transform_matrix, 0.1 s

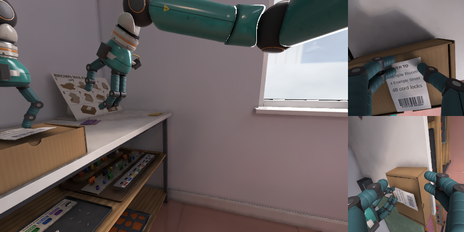R 621 -55 939, 43 41 -81, -67 -45 -58, 62, tips 0 -40 145, 12 39 146, -12 39 146. L 645 131 874, 5 5 -100, 47 -88 -2, 36, tips 0 28 146, 12 -26 147, -12 -24 146. Base. Camera 174 -45 953, 86 -47 -18, -48 -88 0
right matrix: 0.604 -0.674 0.425 0.621 -0.793 -0.453 0.407 -0.055 -0.082 -0.583 -0.808 0.939; gripper: 0.062; thumb: 0.000 -0.040 0.145; index: 0.012 0.039 0.146; middle: -0.012 0.039 0.146
left matrix: 0.881 0.471 0.053 0.645 0.469 -0.882 0.047 0.131 0.069 -0.016 -0.997 0.874; gripper: 0.036; thumb: 0.000 0.028 0.146; index: 0.012 -0.026 0.147; middle: -0.012 -0.024 0.146
base: 0.000 0.000 0.000

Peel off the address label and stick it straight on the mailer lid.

right matrix: 0.602 -0.675 0.426 0.622 -0.794 -0.454 0.403 -0.054 -0.079 -0.582 -0.810 0.938; gripper: 0.063
left matrix: 0.880 0.473 0.048 0.645 0.470 -0.880 0.061 0.134 0.071 -0.031 -0.997 0.865; gripper: 0.040; thumb: 0.000 0.030 0.147; middle: -0.012 -0.029 0.148
